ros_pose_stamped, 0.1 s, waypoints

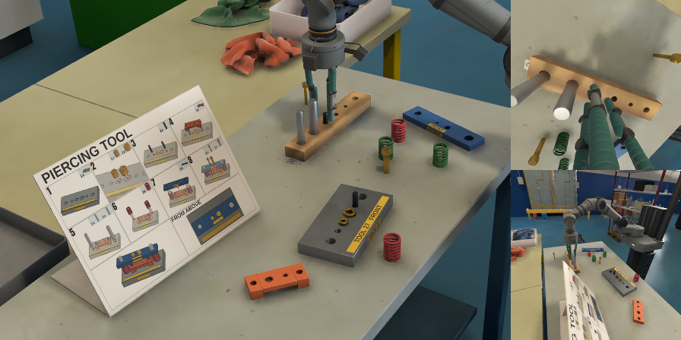R 669 25 62, 0 0 -100, 91 -42 1, 32. Base. Camera -315 1513 1081, 53 -65 -55, -80 -59 -8
pose: {position: {x: 0.6691, y: 0.0251, z: 0.0622}, orientation: {x: 0.843, y: 0.538, z: 0.001, w: 0.003}}
gripper: {position: 0.0320}
base: {forward: 0.0000, left: 0.0000, turn_left: 0.000}

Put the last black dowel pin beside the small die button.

pose: {position: {x: 0.6690, y: 0.0250, z: 0.0530}, orientation: {x: 0.842, y: 0.539, z: -0.001, w: 0.001}}
gripper: {position: 0.0001}
